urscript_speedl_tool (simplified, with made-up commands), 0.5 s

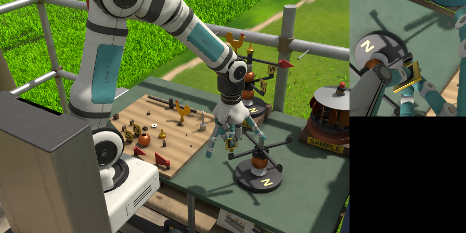R 141 710 950, 3 100 2, -35 0 94, 2, tips 0 -8 146, 89 -29 145, 6 8 147, -6 7 148, -95 -30 143. Base. Camera 901, -3 54 84, 100 5 0

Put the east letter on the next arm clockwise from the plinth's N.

speedl(in_tool([0.000, -0.002, 0.023, -0.02, 0.01, -0.02]), a=5)
rq_move(255)
set_thumb([0.000, 0.000, 0.000])
set_index([0.000, 0.000, 0.000])
set_middle([0.000, 0.000, 0.000])
set_ring([0.000, 0.000, 0.000])
set_little([0.000, 0.000, 0.000])
set_base([0.000, 0.000, 0.000])
